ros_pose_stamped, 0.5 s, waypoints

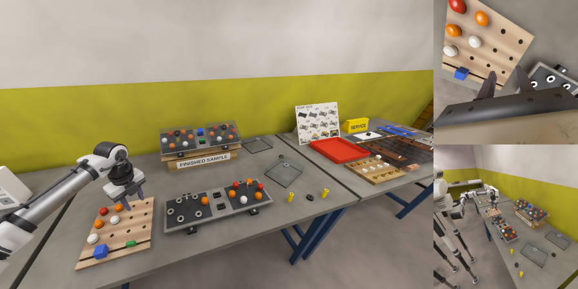R 673 168 113, 0 0 -100, 64 -76 0, 42. Base. Camera 256 -26 582, 81 -25 -53, -29 -96 0
pose: {position: {x: 0.6731, y: 0.1681, z: 0.1128}, orientation: {x: -0.939, y: -0.343, z: -0.003, w: 0.001}}
gripper: {position: 0.0421}
base: {forward: 0.0000, left: 0.0000, turn_left: 0.000}

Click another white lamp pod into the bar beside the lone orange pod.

pose: {position: {x: 0.6833, y: 0.2650, z: 0.0760}, orientation: {x: -0.939, y: -0.343, z: 0.000, w: 0.003}}
base: {forward: -0.0001, left: -0.0001, turn_left: 0.000}
